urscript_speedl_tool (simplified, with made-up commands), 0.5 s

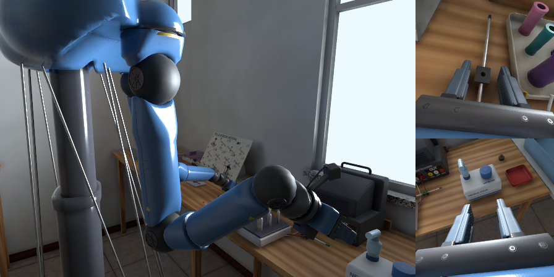R 284 294 522, 74 57 35, 43 0 -90, 40. L 190 559 1422, 72 54 44, 54 -4 -84, 46. Base. Camera 578, 0 18 98, 100 -1 0

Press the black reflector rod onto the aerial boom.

right: speedl(in_tool([0.000, 0.000, 0.000, 0.00, 0.00, 0.00]), a=5)
right: rq_move(147)
left: speedl(in_tool([0.016, -0.006, -0.008, 0.04, -0.08, 0.07]), a=5)
left: rq_move(233)
set_base([0.000, 0.000, 0.000])
